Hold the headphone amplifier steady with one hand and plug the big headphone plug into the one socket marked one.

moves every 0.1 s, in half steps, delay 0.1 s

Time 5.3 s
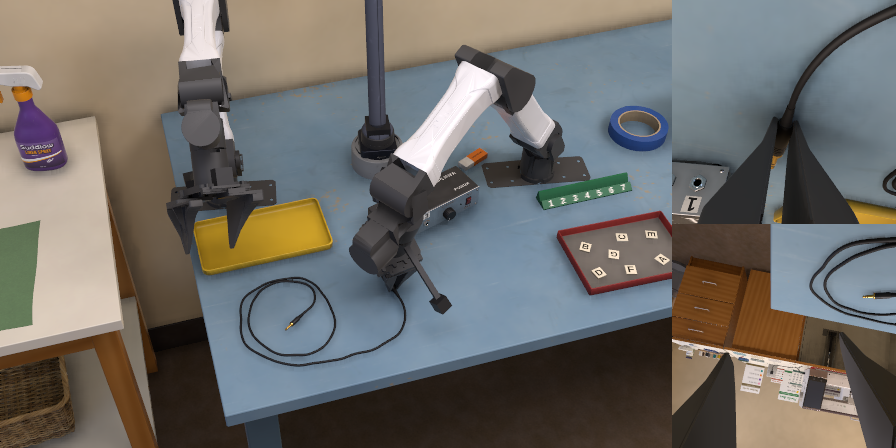C546 R441761486513567427586530542076 L513787488484594530409498458011

R538516497503476510487 L504468503501498504500
R568520497500458516500 L515440510495494509500
R593518500497446521494 L530420514490488517500
R610516508493436523500 L553424523488484520500
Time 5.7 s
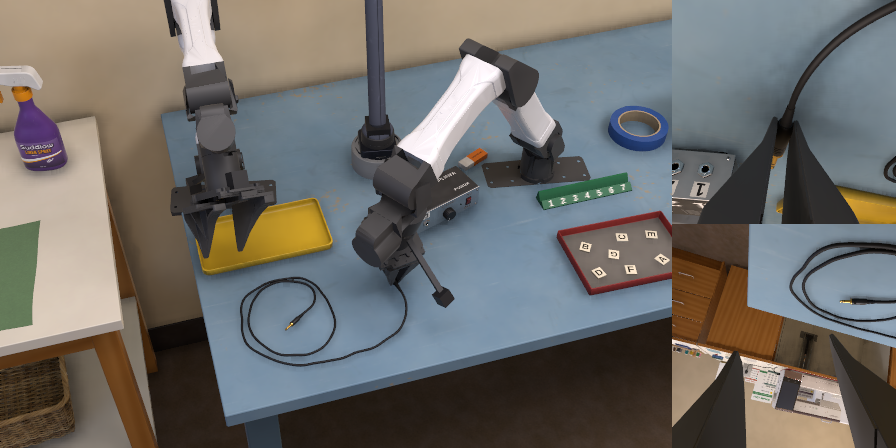C546 R450763486522568430573535558057 L515780490480594528411495455011

R619512515491432523494 L571444531490484519500
R620510525487432522500 L571474535494490513500
R621510535484432520493 L563494532
R621508547482432518500 L541502521
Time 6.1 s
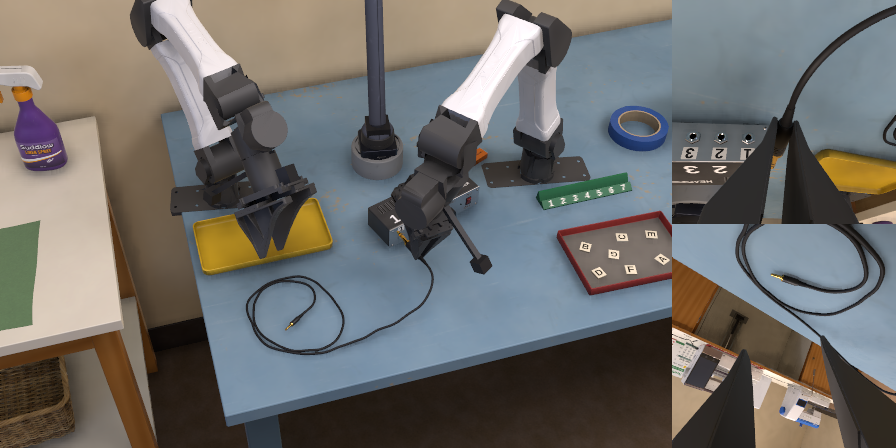C546 R471764489540568438541548578044 L526773495470593522415485450011

R620506557480430517500 L520500512500498502500
R616502572480430515500
R611500582477432511500
R607498597477432509500
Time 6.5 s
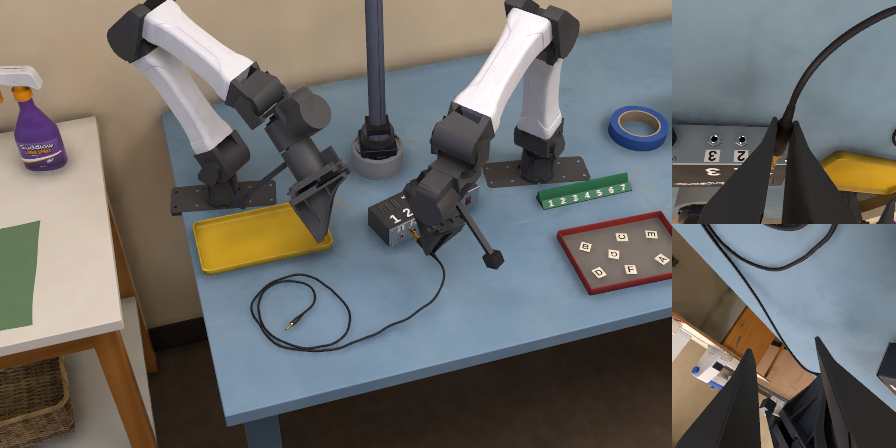C546 R491764500558565450503559581044 L529774496470593522415485449011

R598496606475432507497
R586498608477436507497 L502496500
R572504602478444505500
R551520582484458502500
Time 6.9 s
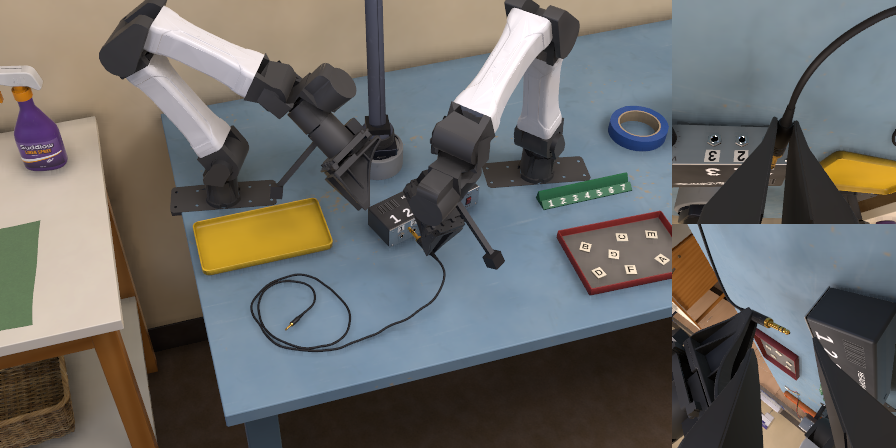C546 R507764518571561466473569567041 L529774496470593522415485449011

R529534557490472501500
R514532532494484501500
hold
hold
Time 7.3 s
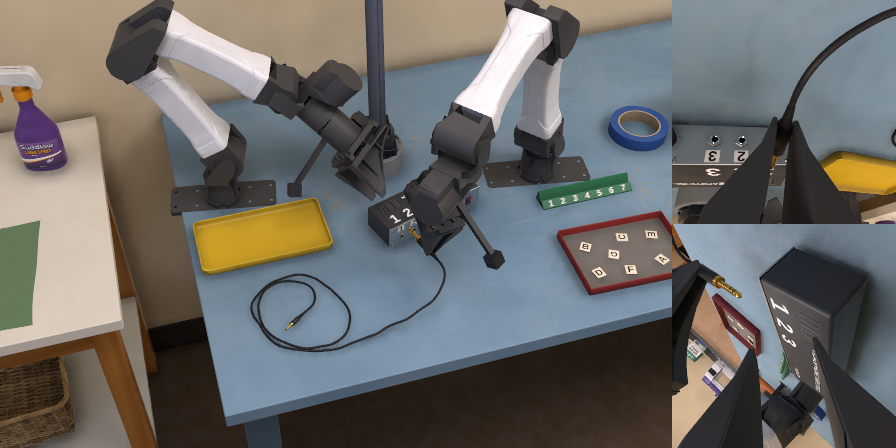C546 R510768525575560473464571560041 L529774496470593522415485449011

hold
R501512510502502502500 L498508500493498511500
R503524520504502501500 L498518500486496520500
R505538524508502501500 L498524500483496524500
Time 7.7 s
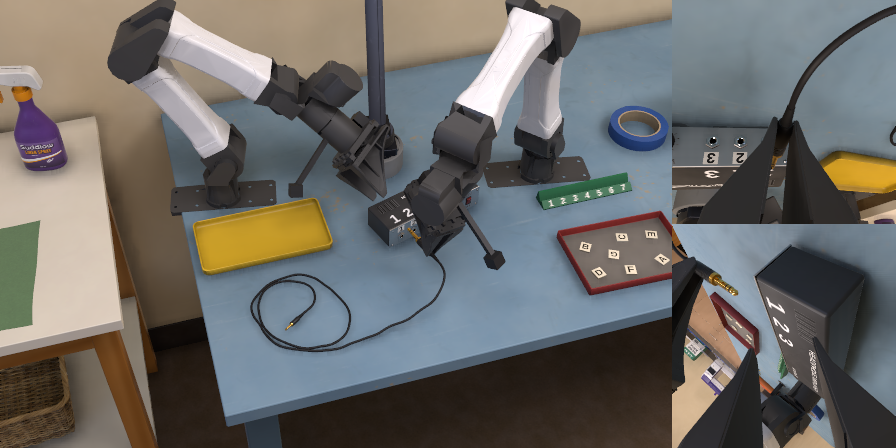C546 R511770527575561473465571561041 L529775496466592519417479449011

R504542518510504501500 L498522500481494527500
R503538506508504501500 L496524501483496524500
R501534496506504501500 L499526504485496522500
R503528492 L495522509490498513500
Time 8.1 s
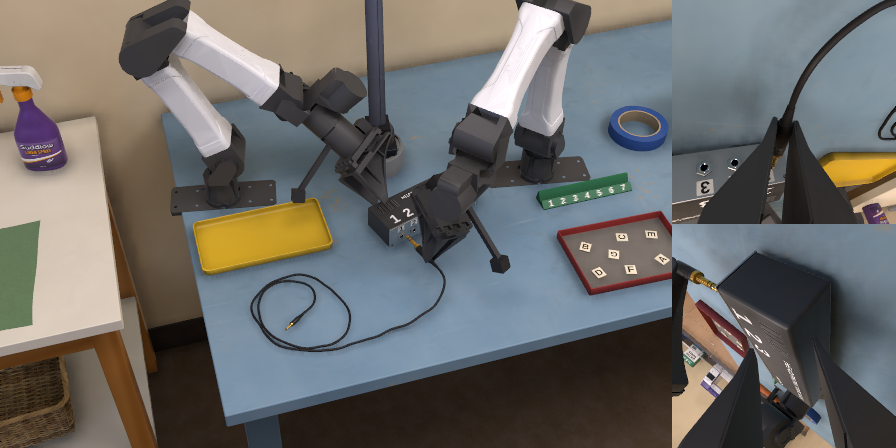C546 R511776529574562475465568565041 L528780496453588509422463450011

R504524487 L494516513
R507518489500500500500 L493506511
R505514493 L495502507
R501512494498502500500
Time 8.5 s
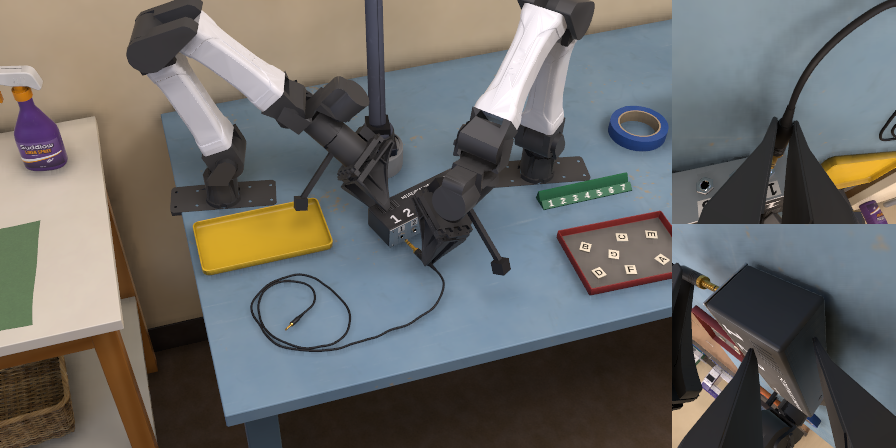C546 R513778527574562475465567565041 L528782498451587506423460450011

R493512493498504502500
R477526497499504510500
R466542498502504518500
R458550499503504524500
R452556500503502526500
R449558498
R451558498503504526500
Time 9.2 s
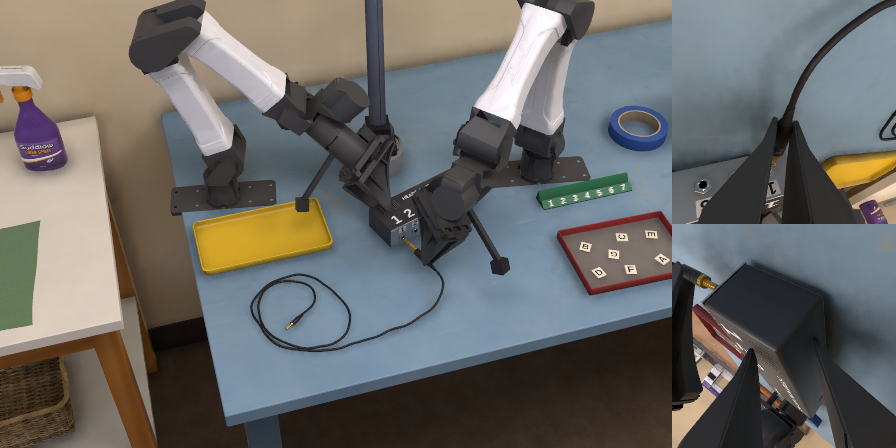C546 R513779527575562475466568565041 L528782497451587506423460450011

hold
hold
L502508504504498501500
L505514505506496503500
L501510508
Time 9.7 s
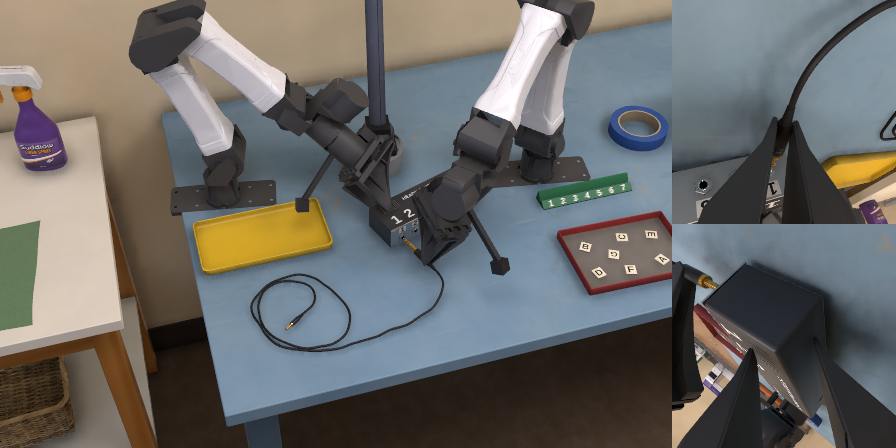C546 R513779527575562475466568565041 L528783498450586507424460449011

L499502506
L495498507500500502500
L493498511
L490498517500502502500
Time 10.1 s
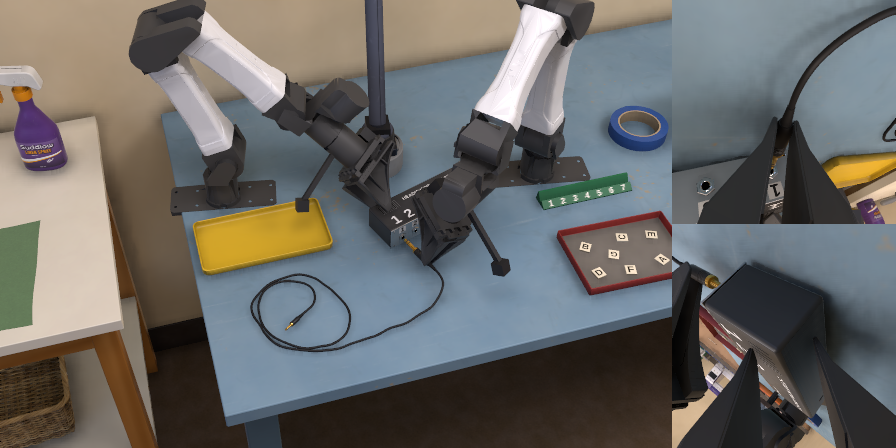C546 R513779527575562475466568565041 L528783499450586508424460448011

L487498522504502503500
L485500528506504503500
L486502534509506505500
L488502532511504505500
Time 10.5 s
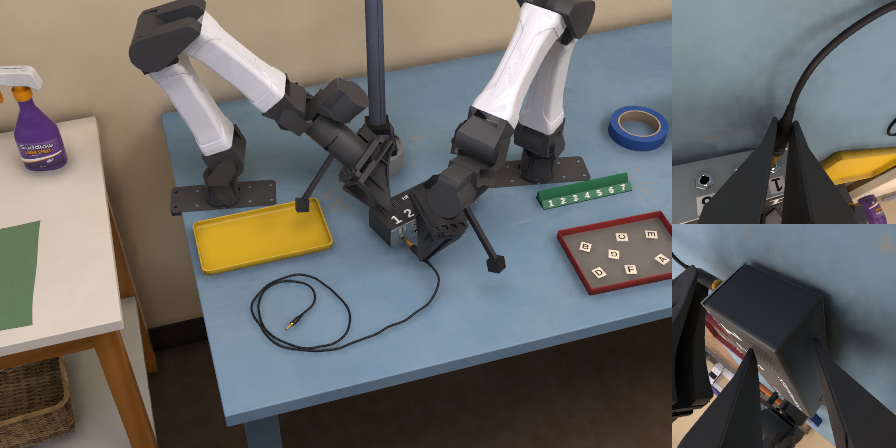C546 R513779527575562475466568565041 L526783502449585509424460449011

L490504534510504503500
hold
hold
L490504534513506504500
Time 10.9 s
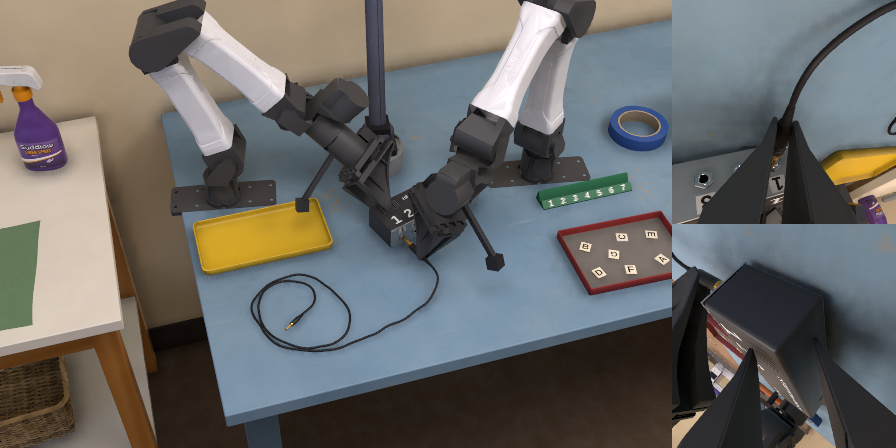C546 R513779527575562475466568565041 L525783502449585508424460448011

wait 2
R450554488499508526500 L483504557521510505500
R451550476497512527500 L476502580529514508500
R456540469493514523500 L471502601536518512500
R463530462490518517500 L465500621544522514500
R470514451485522512500 L464498646557524517500
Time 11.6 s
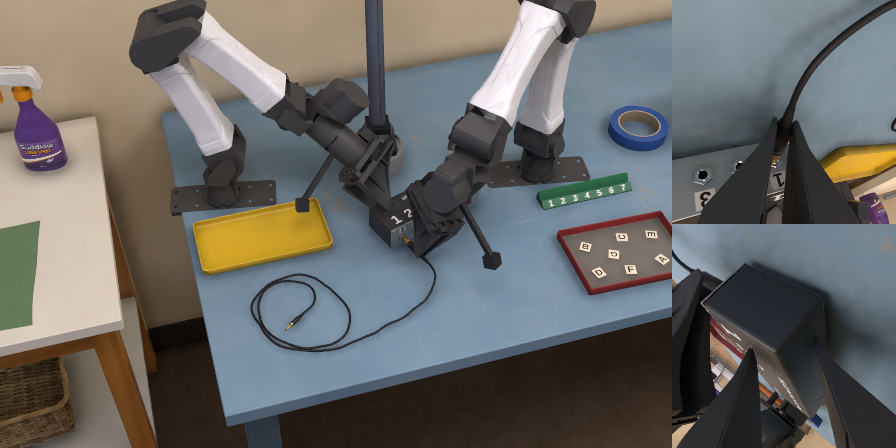C546 R513779527574562474466568565042 L524783504448585511424460449011

R476500441480526505500 L462494672567530520500
R479490432478528501500 L460490695575534523500
R481484428476530499500 L458486709584536526500
R480484426476532499500 L462486709586534523500
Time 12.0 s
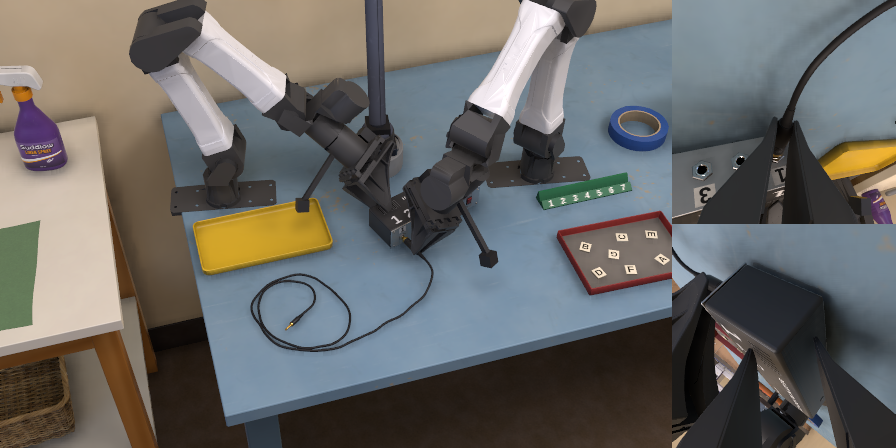C546 R513778526575561473467568565042 L522783507447583514424460450011

R480484426 L468486706583534522500
R480484426 L468486706
L468486706
R483484428 L465488702579534520500
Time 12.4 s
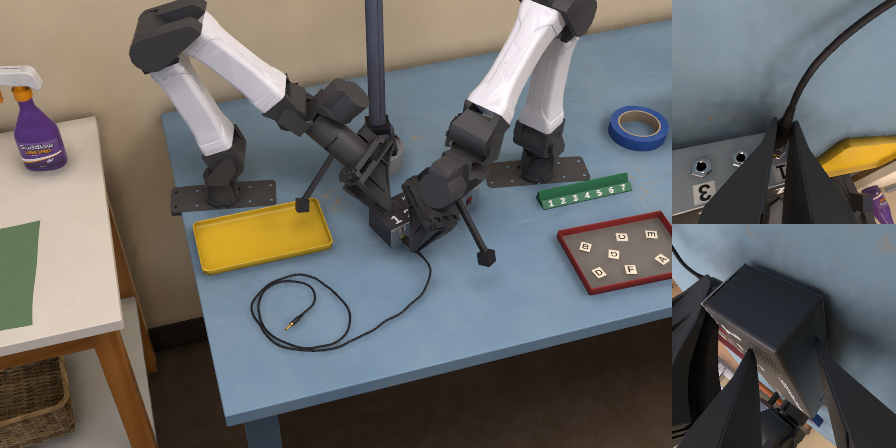C546 R513779526574561473467568565042 L522782508446583513424459449011

R483482430476530499500 L465488696577534520500
R483484432476528499500 L462490694575534521500
R481488434476528501500 L462492690575534521500
R482490436478526501500 L462492688573534521500
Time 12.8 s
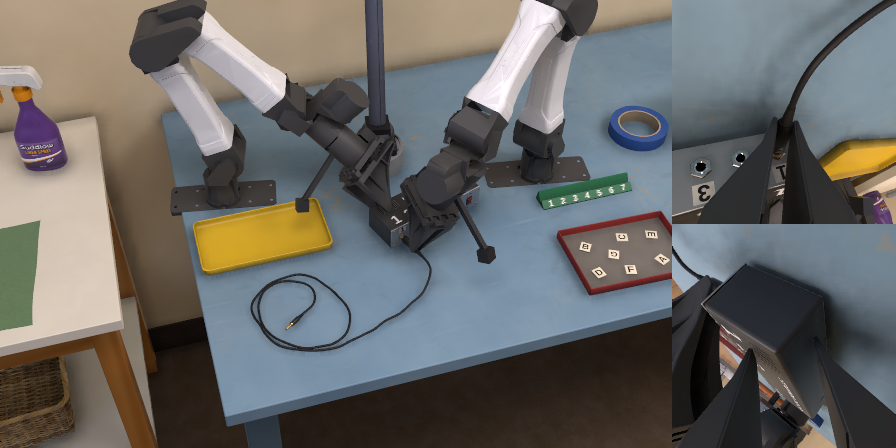C546 R513779527574561473467568565042 L522782507447585510424459449011

R480492438478526503500 L461492684
L461492684575536523500
L461492684575536523500
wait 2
R470516455485518512500 L471498637557526517500
R460538475493512521500 L481502589537518509500
R456548487499508524500 L490504550523510505500
R453554498504504528500 L500502516508502501500
R448562507506500531500 L510498487498496496500
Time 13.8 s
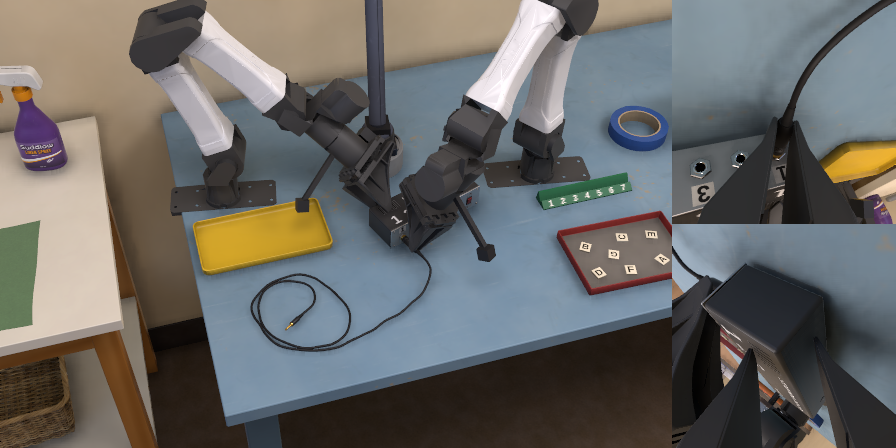C546 R513779527575562474467568566041 L522783506449585507424459449011

R443570513508496533500 L517496463487490494500
R443570513 L517494460485490494500
L512494466
R446562503506500531500 L506496481494494497500
R451556496504502528500 L501498494498498498500
R453556498504502528500 L501498496500500500500
L501498496
L503498496498498498500
hold
L503500494
hold
L503498494498498498510
L501500496498498498509
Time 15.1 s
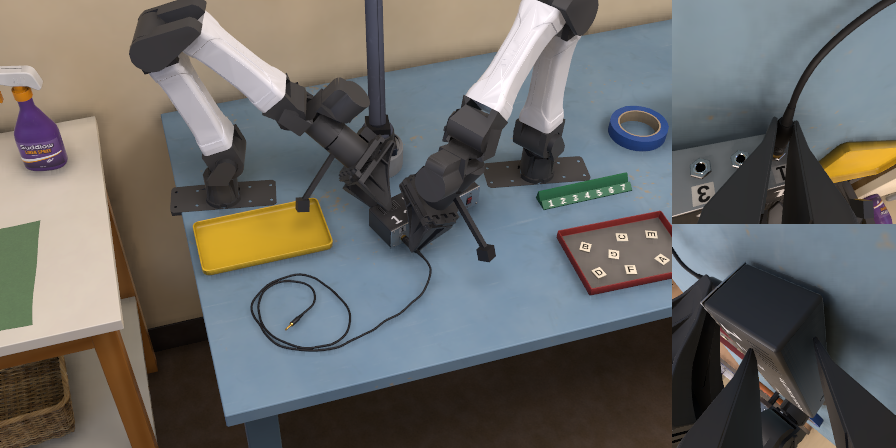C546 R513779527575562475466567566041 L523783506449586507425459449011

R456550500503502526505 L500500500500500500516
R472524502502500514500 L500500500500500500500
R492490503500500500507 L500498502
R491468509500500498500 L508486499
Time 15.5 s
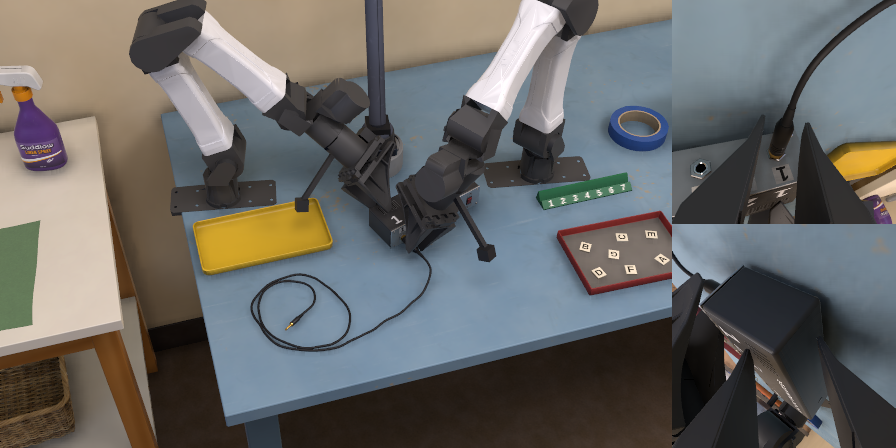C546 R513778528575561475466568566053 L523783506449586507424459449027

R485448512 L518470500
R473426510 L529446504
R458410499 L537426509498500502509
R433416480 L543414523
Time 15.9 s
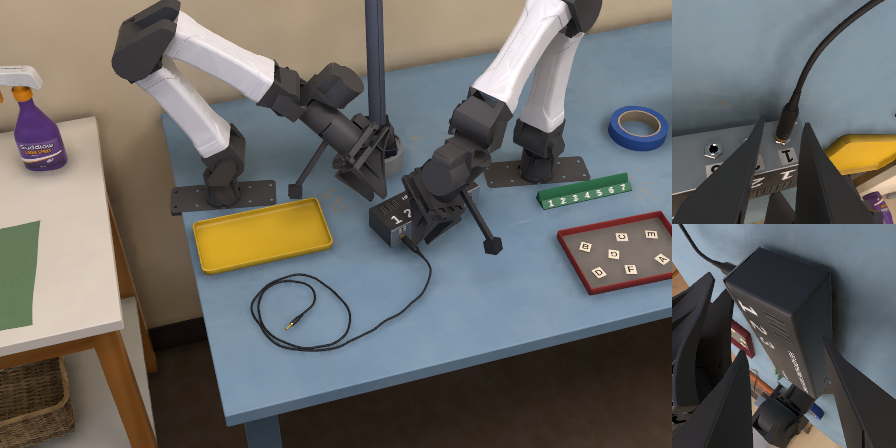C546 R509768528575562474467568566053 L527776507449586507424460449034

R415434467500500500505 L545408537500500500514
R408450455 L546410543500500500500
R414456457 L542416541500500500512
R426460461 L537426538
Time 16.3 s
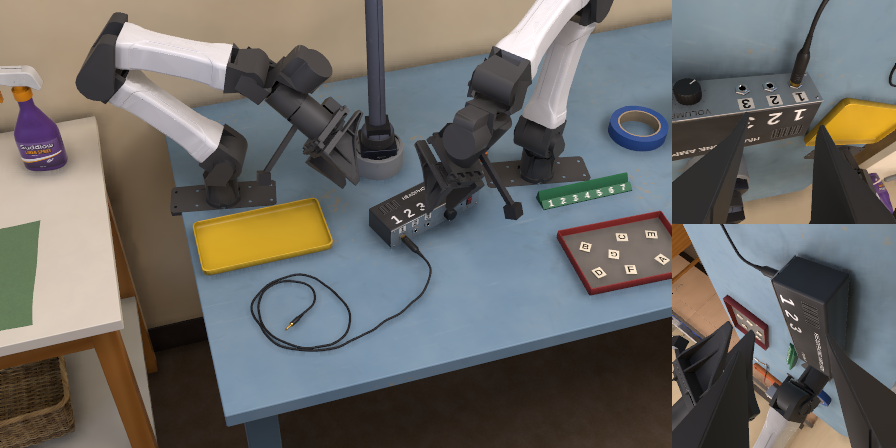C546 R495758522575561474467568566058 L535761513449586507424460449060

R439464467 L530438532
R459474479 L521458522
R479484491500500500503
L502490504
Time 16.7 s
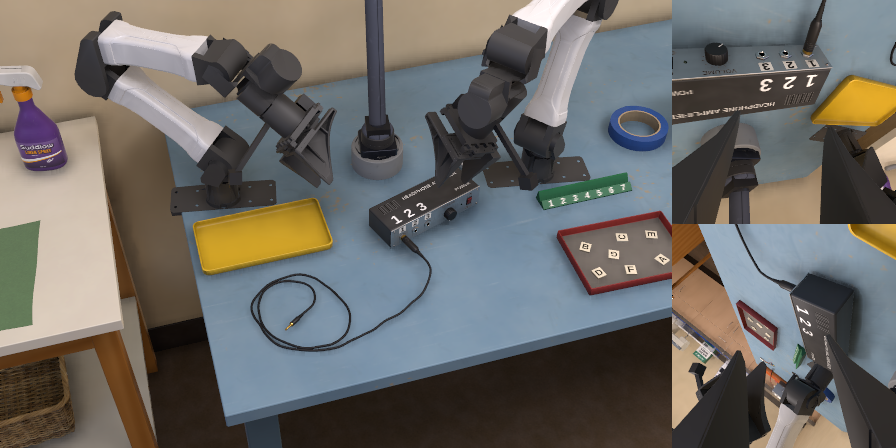C546 R487753518574562474466568566060 L539754517450586507424460449060

hold
hold
L500494500
hold
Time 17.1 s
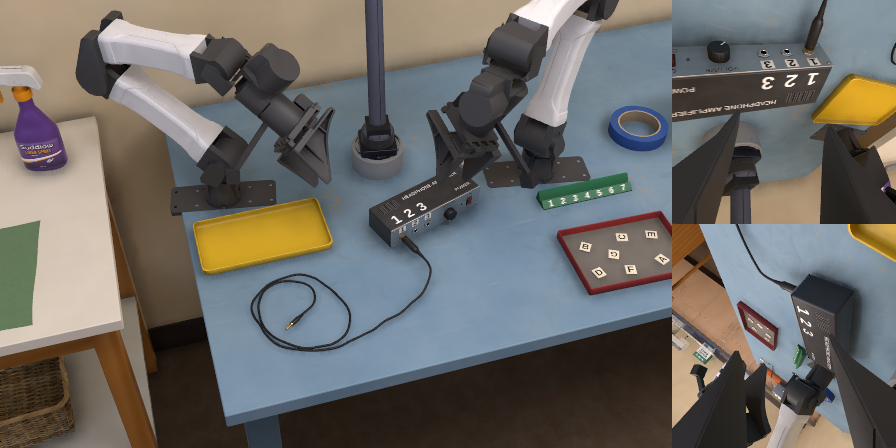C546 R487753518574562474466567566061 L539753517450586507424460449060

hold
hold
hold
hold
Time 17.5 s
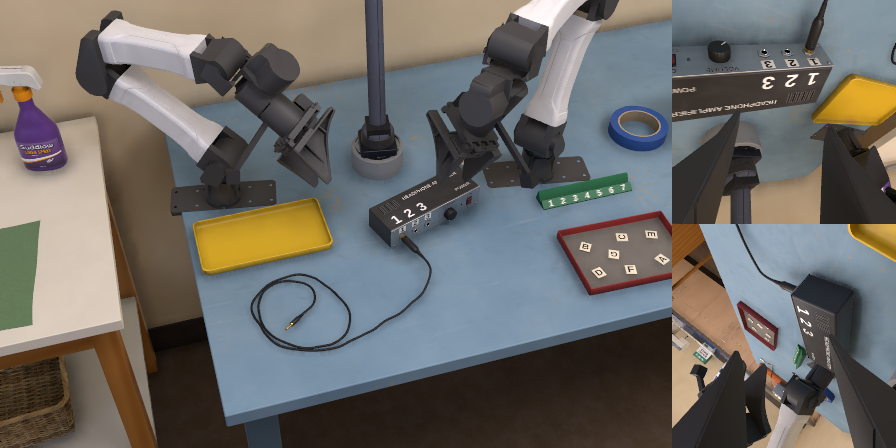C546 R487753518574562474466567566061 L539753517450586507424460449060

done
